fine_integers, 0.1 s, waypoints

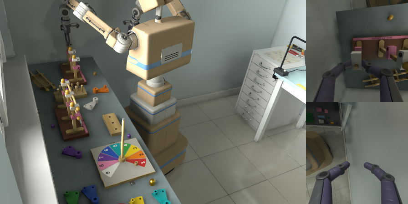R 421 -99 181, 37 -1 -93, 85 -40 34, 35, tips 0 -27 146, 0 25 146. L 530 367 192, 8 -4 -100, -94 33 -9, 17, tips 0 16 145, 0 -17 145. Base. Camera -1153 1243 1051, 55 -59 -58, -68 -72 9
42051,-9909,18114,24201,15866,4579,3535,0,-2667,14554,0,2528,14632,52981,36685,19173,-17893,25249,-1224,1696,0,1632,14452,0,-1724,14471,0,0,0

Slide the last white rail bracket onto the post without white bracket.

42003,-9965,18163,24282,15888,4565,3449,0,-2674,14552,0,2563,14640,52847,36547,18953,-17907,25251,-1231,212,0,-671,13351,0,1774,12571,-77,-54,0
